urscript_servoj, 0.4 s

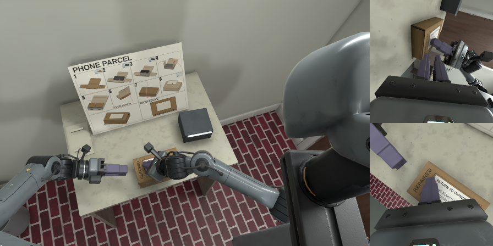R joints 30 -1 -67 80 -35 -50 -135, 396 223 857, 26 52 -81, 90 -44 0, 0. L joints 26 68 -67 82 -33 55 -70, 367 304 879, 9 -94 -33, 11 -32 94, 14. Torso joints 500. Base. Camera 94 154 1826, 45 -7 -89, 0 -100 8
servoj([0.5232, -0.0112, -1.1641, 1.4022, -0.6110, -0.8644, -2.3634]) # right
rq_move(255) # right
servoj([0.4463, 1.1899, -1.1658, 1.4370, -0.5786, 0.9581, -1.2152]) # left
rq_move(216) # left
set_torso([0.500])
set_base([0.000, 0.000, 0.0000])

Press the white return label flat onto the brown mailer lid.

servoj([0.5140, 0.0206, -1.1070, 1.4984, -0.7191, -0.9227, -2.3026]) # right
rq_move(146) # right
servoj([0.2753, 1.3468, -1.0634, 1.6755, -0.3346, 0.7260, -1.1417]) # left
rq_move(118) # left
set_base([0.000, 0.000, 0.0001])
